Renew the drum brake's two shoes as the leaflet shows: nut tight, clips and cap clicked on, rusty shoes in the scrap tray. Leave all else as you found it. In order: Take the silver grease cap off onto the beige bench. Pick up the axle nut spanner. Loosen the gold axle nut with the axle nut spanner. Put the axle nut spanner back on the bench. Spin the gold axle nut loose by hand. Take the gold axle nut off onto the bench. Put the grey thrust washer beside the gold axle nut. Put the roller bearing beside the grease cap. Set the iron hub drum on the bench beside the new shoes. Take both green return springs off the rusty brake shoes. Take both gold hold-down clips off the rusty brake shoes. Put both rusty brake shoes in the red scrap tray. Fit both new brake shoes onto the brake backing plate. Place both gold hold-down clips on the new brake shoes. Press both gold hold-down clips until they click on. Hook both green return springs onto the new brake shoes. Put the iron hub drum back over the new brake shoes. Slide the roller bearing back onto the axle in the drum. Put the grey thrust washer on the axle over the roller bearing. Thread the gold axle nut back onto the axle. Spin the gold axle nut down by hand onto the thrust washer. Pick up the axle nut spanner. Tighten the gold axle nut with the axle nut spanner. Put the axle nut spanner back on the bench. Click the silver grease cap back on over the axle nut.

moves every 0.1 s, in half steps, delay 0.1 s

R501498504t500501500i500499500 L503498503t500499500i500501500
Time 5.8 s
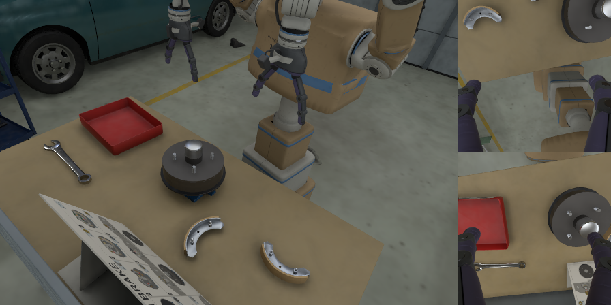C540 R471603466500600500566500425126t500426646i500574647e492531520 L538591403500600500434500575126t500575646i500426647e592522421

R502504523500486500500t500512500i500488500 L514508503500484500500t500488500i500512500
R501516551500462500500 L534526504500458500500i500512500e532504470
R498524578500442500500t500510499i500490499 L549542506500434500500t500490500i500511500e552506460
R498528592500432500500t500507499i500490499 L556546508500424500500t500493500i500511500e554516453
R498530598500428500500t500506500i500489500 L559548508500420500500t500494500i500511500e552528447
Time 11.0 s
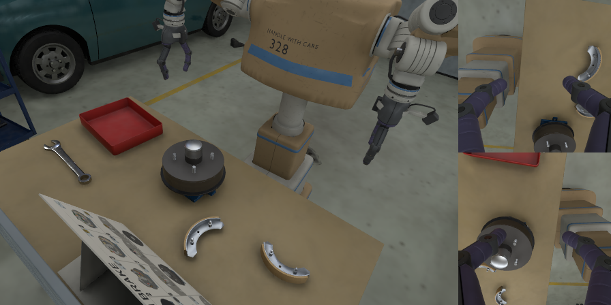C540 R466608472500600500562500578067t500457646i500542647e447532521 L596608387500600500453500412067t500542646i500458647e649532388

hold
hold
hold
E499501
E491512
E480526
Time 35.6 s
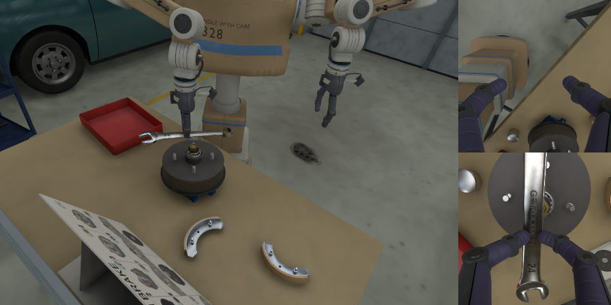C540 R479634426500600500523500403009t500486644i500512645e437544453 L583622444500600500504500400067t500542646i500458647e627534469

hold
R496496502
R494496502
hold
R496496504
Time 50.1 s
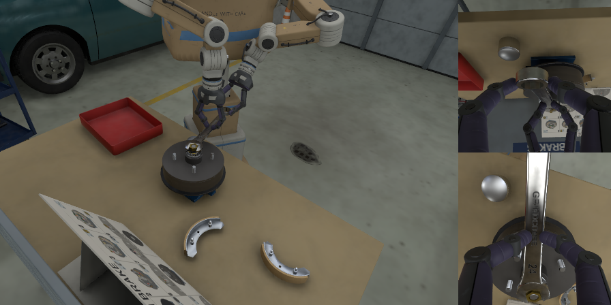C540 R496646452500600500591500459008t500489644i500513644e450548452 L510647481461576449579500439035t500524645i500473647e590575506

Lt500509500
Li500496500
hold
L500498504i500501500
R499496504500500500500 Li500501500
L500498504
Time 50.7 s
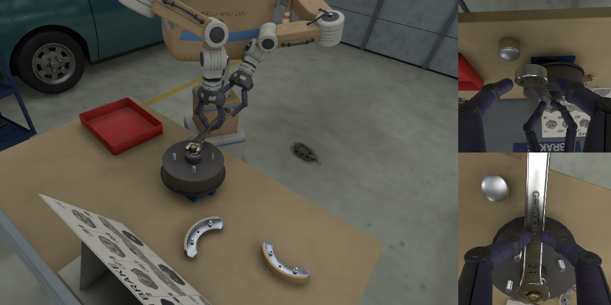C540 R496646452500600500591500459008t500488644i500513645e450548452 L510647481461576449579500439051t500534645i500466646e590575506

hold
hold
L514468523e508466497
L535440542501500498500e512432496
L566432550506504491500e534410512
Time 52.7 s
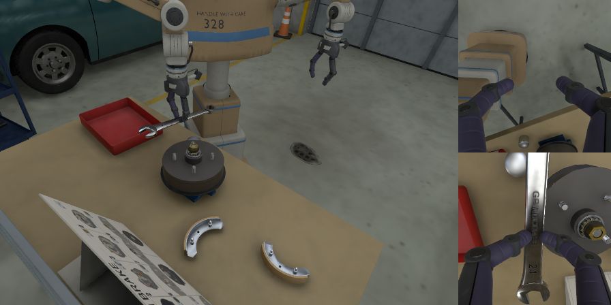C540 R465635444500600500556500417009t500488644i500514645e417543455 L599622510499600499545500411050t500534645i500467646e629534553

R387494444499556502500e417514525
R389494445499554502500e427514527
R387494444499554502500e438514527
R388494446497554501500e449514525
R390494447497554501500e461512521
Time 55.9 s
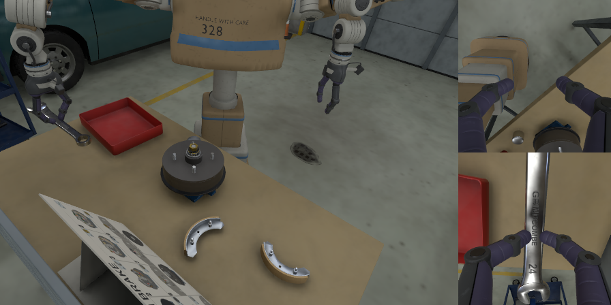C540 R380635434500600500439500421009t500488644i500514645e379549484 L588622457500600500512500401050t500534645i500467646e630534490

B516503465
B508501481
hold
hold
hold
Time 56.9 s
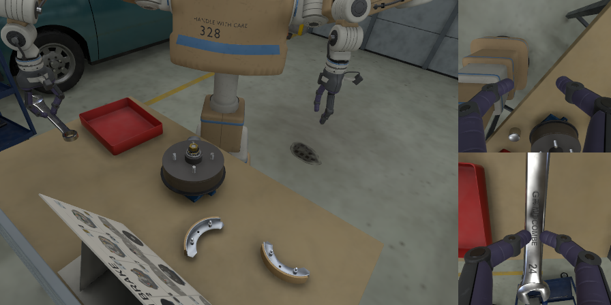C540 R373635439500600500432500426009t500488644i500514645e376549491 L582622445500600500503500400050t500534645i500467646e626534471

R502524502
R502532502
R502532502
R502534502
R502532502
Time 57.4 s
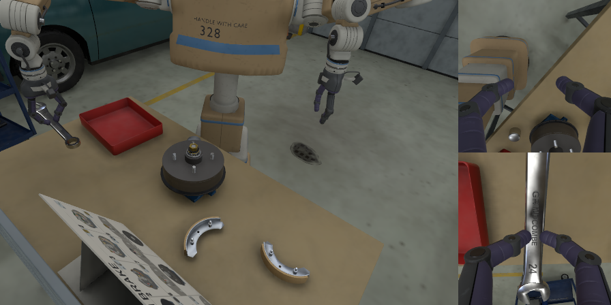C540 R373642439500600500432500426009t500488644i500514645e376552489 L582622445500600500503500400050t500534645i500467646e626534471

R502532502e501526490
R502532502e498530494
R502534504e502530492
R502532502
R502532502
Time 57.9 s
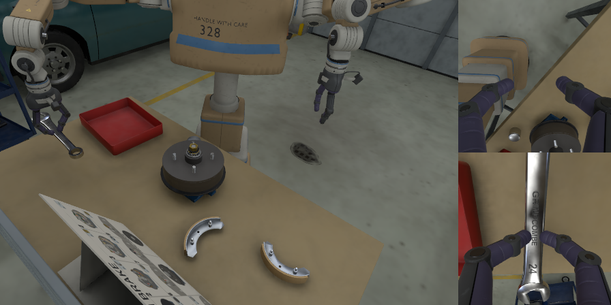C540 R373653439500600501432500426009t500488644i500514645e376560488 L582622445500600500503500400050t500534645i500467646e626534471

R502530502
R502532504
R502532502e506530492
R502532502e506530492
R500532504e508522492
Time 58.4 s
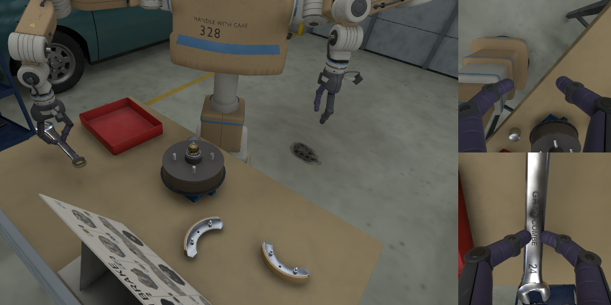C540 R373662439500600500432500426009t500488644i500514645e377564486 L582622445500600500503500400050t500534645i500467646e626534471

R502532502
R502532502
R502532502
R502532502
R502532502
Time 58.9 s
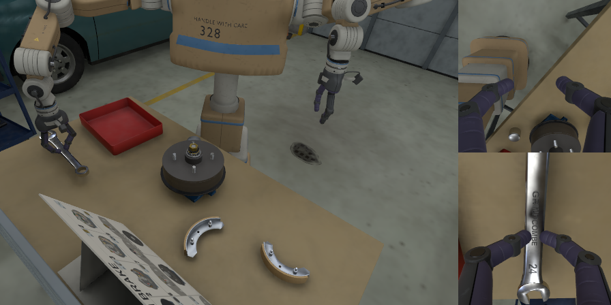C540 R373673439500600500432500426009t500488644i500514645e379571484 L582622445500600500503500400050t500534645i500467646e626534471

R502530502
R502532502
R502530502
R500516504
R502502502
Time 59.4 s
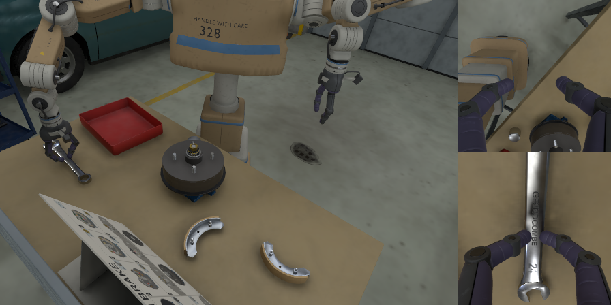C540 R373681439500600500432500426009t500488644i500514645e381576482 L582622445500600500503500400050t500534645i500467646e626534471

R502498502
hold
R502500502t500526484
Rt500517490i500471482
R502498502t500499499i500494496
Rt500485502i500512501
Rt500483502i500516502
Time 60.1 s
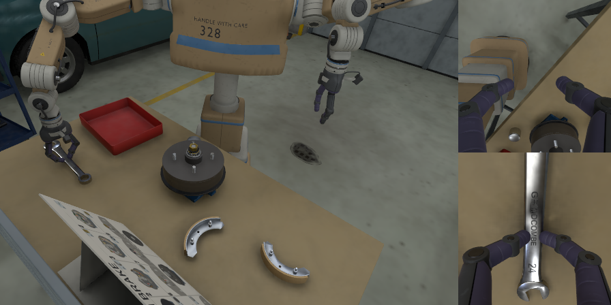C540 R373681439500600500432500426010t500486643i500513644e381576482 L582622445500600500503500400050t500534645i500467646e626534471

Rt500483503i500517503
Rt500494501i500508501
Rt500500501i500502500
Rt500502500
R500496504i500499500
hold
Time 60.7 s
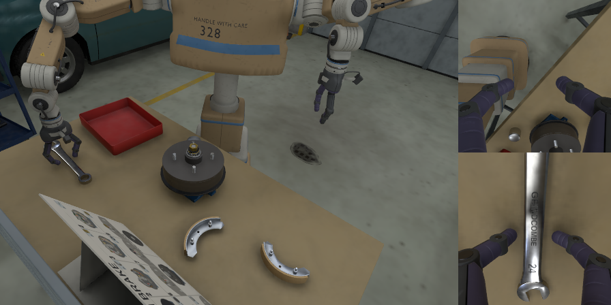C540 R373681439500600500432500426041t500471646i500529646e381576482 L582622445500600500503500400050t500534645i500467646e626534471

hold
R500496502
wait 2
R502456502t500503499i500497499
R508416500500498500500t500510497i500486496
R533394486498494500500t500504499i500495499e488438509
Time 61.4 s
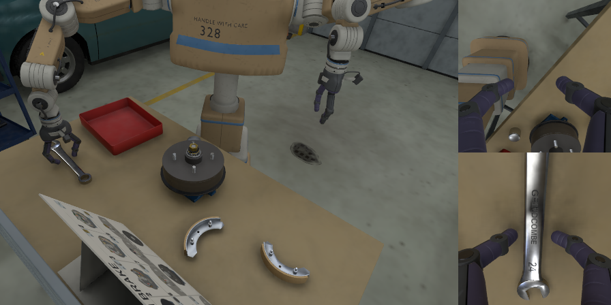C540 R373679439500600500432500426039t500472646i500527646e380575482 L582622445500600500503500400050t500534645i500467646e626534471

R563398473500488500500t500510498i500486497
R590412457502482500500t500496502i500506503
R607430450502478500500
R613440448502478500500
R613440448500478500500
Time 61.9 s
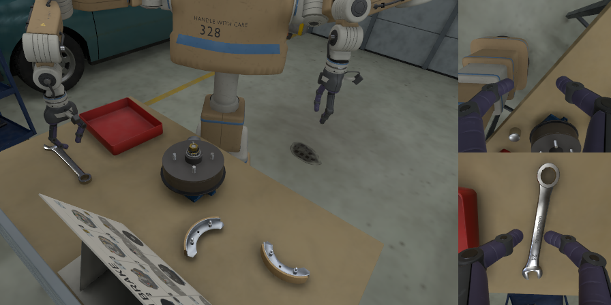C540 R389656431500600500442499419029t500476646i500522646e382563479 L582622445500600500503500400050t500534645i500467646e626534471

R611440448500478500500i500501500e571468436
R609442450500476500500e581462438
R609442450500478500500e589462441
R609442450500478498500e597460447
R602446452500480498500
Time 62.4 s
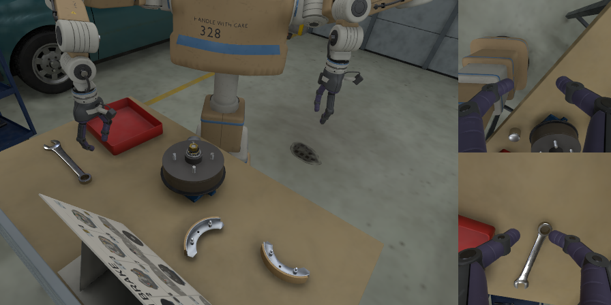C540 R418642417499600499459499409034t500474646i500525647e399554464 L583622445500600500503500400050t500534645i500467646e626534471

R586452459500482500500
R555470477500488500500
R520488495
hold
R496498504
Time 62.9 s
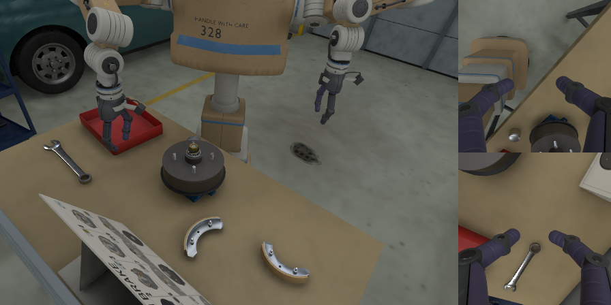C540 R436633408499600500471500404034t500474646i500525647e417548457 L583622445500600500503500400050t500534645i500467646e626534471

hold
hold
R498498502
hold
R496500504
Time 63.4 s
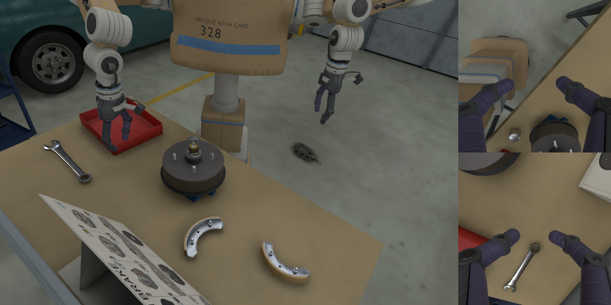C540 R436633408500600500471500404034t500474646i500525647e416549457 L583622445500600500503500400050t500534645i500467646e626534471

hold
R498498504
hold
B500502499
B497510498
B494520496
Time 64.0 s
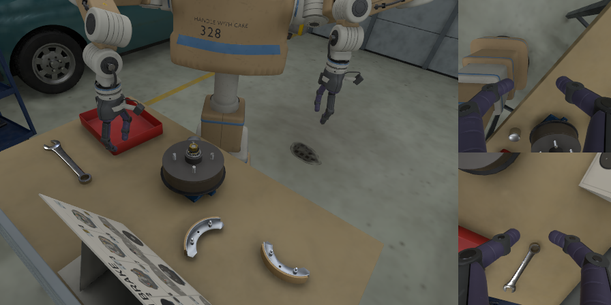C540 R435633408500600500471500404034t500474646i500525647e418549458 L583622445500600500503500400050t500534645i500467646e628534471

B491531494
B489540492
B486548491
B485553490
B484556489
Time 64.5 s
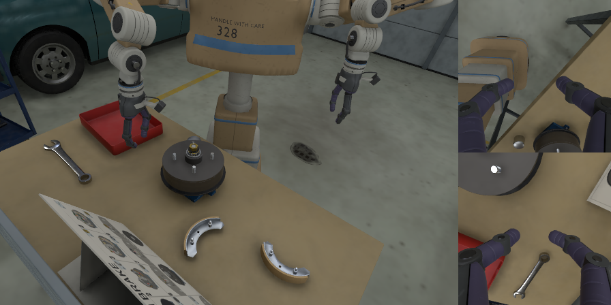C540 R450633414500600500469500405034t500474646i500525647e432548463 L598622447500600500501500400050t500534645i500467646e643534472

B484558488
B484555489
B485551490
B487544492
B490537493
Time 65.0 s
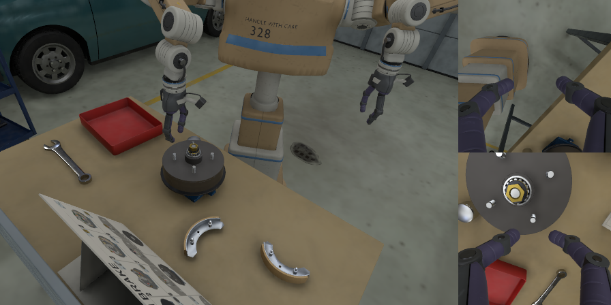C540 R477633423499600500465500406034t500474646i500525647e462549474 L626622450500600500497500400050t500534645i500467646e673534473

B493526495
B495516497
hold
hold
hold
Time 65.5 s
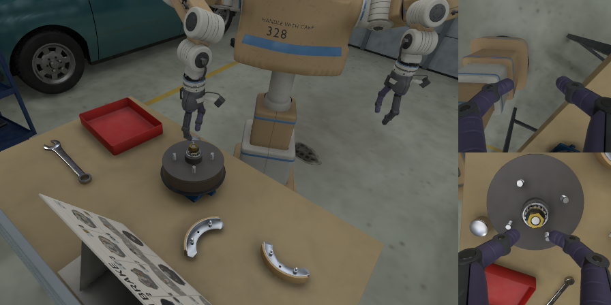C540 R485633426500600500463500407034t500474646i500525647e469549476 L635622451500600500495500400050t500534645i500467646e680533473

hold
hold
hold
hold
hold
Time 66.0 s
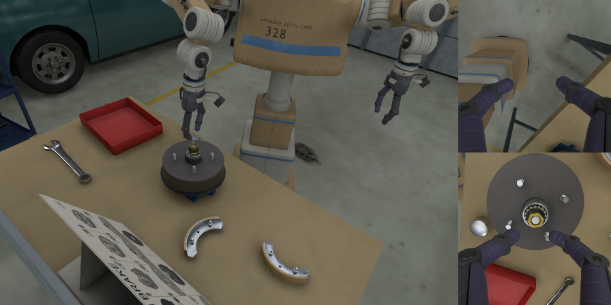C540 R485633426500600500463500407034t500474646i500525647e469549476 L635622451500600500495500400050t500534645i500467646e680534473

R500524502500528500500
R502548500500550500500
R502542500500540500500
R500514502500516498500
hold
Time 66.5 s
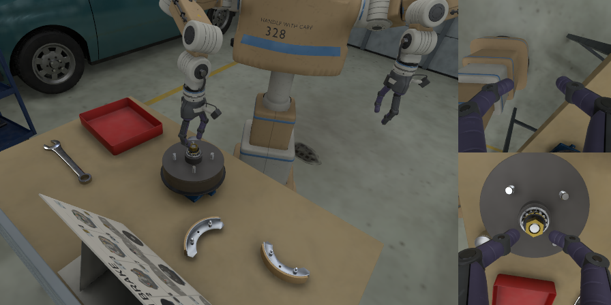C540 R485640425500600500442500418034t500474646i500525647e470554474 L634622451500600500495500400050t500534645i500467646e680534473

hold
R499498504
hold
R499510504500504500500
R499530504500512500500
R499534504500514500500
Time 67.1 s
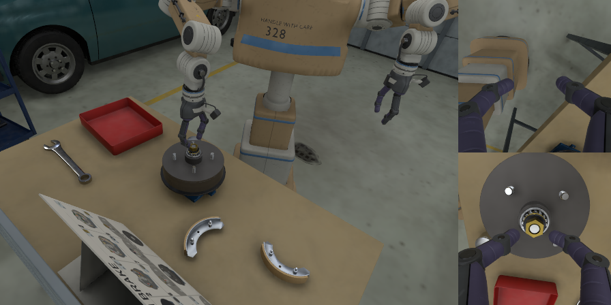C540 R485642425500600500441500420034t500474646i500525647e470556474 L635622451500600500495500400050t500534645i500467646e680534473

hold
R500502502
R501498504
hold
hold
Rt500506500i500494500
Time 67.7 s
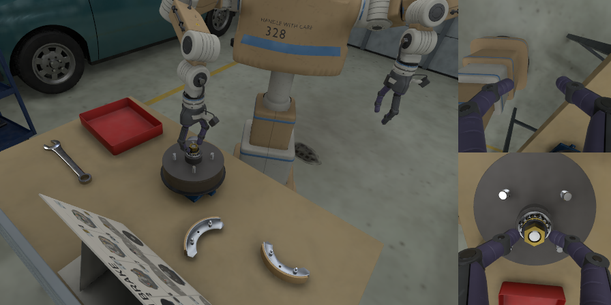C540 R485646425500600500437500423034t500474646i500525647e470558474 L635622451500600500495500400050t500534645i500467646e680534473

R499496504498498500500
R501496504t500506500i500494500
R501498504500496500500t500506500i500494500
Rt500506500i500494500
R498498502500490500500t500503499i500494498
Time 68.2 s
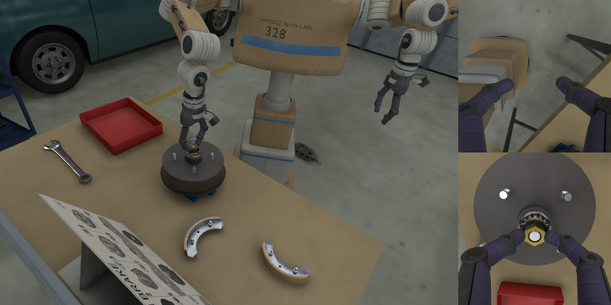C540 R485646425500600500438500421021t500481647i500519647e470558474 L634622451500600500495500400050t500534645i500467646e680534473

R498498502500454500500t500508496i500487494
R499498504500412500500t500514494i500480491
R501498504500390500500t500515494i500480491e510476499
R501496504500388500500t500515494i500479491
R499496504500388500500
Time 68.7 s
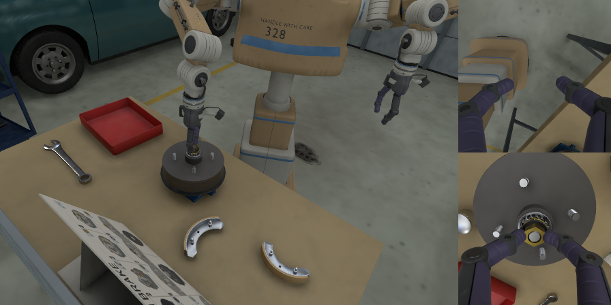C540 R485646425500600500495500400018t500482646i500517646e471555474 L634622451500600500495500400050t500534645i500467646e680534473

R499496504500388500500e508496497
R499496504500386500500
R499496504500386500500e504504497
R501496504500388500500e504508497
R499496504500386500500
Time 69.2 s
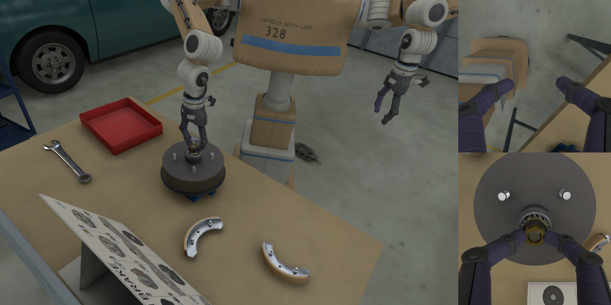C540 R485646425500600500586500450018t500482646i500517646e471553474 L635622451500600500495500400050t500534645i500467646e680534473

R499496504500384500500e506504497
R499496504500384500500
R499496504500386500500e502506498
R499496504500386500500
R499496504500386500500e504506497
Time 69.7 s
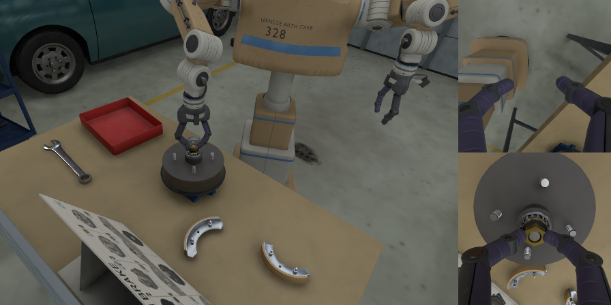C540 R485645425500600500593500538018t500482646i500517646e471553474 L635622451500600500495500400050t500534645i500467646e680534473

R499496504500384500500
R499496504500386500500e504506497
R499496504498388500500
R499496504500386500500e504504497
R499496504500388500500
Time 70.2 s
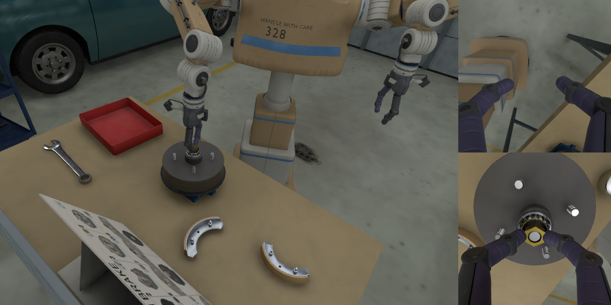C540 R485645425500600500517500598018t500482646i500517646e471553474 L635622451500600500495500400050t500534645i500467646e680534473

R499496504500384500500e506504497
R499496504500386500500e504506497
R499496504500384500500e502508498
R499496504500386500500
R499496504500384500500e506502497
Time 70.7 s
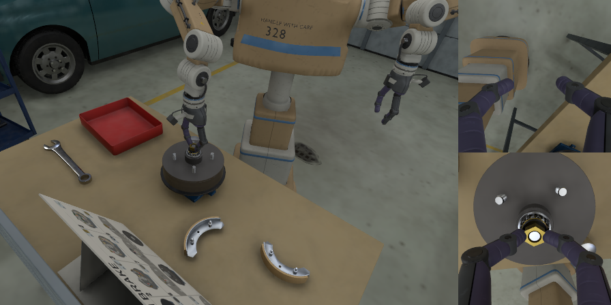C540 R485645425500600500425500566018t500482646i500517646e471553474 L635622451500600500495500400050t500534645i500467646e680534473

R499496504500388500500
R498496502500388500500
R498496502500392500500e508492499
R499496504500430500500
R499496504500472500500
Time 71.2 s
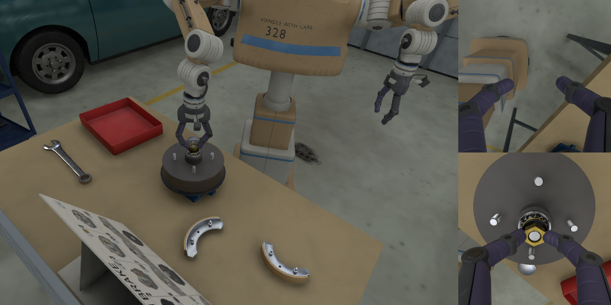C540 R485645425500600500403500477018t500482646i500517646e472551474 L635622451500600500495500400050t500534645i500467646e680534473

hold
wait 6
Rt500508497i500489496
R501494504t500501500i500499500
Rt500498500i500502500
Rt500496500i500504500
